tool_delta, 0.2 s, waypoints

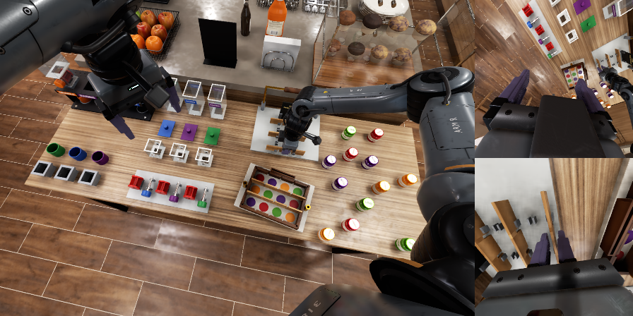R 200 806 397, 0 100 0, -19 0 -98, 19. L -170 361 248, 0 100 0, 80 0 60, 94. Base. Camera 1605, 0 91 40, 100 0 0

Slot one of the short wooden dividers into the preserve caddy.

R500500500500500500481 L500500500 B500500500
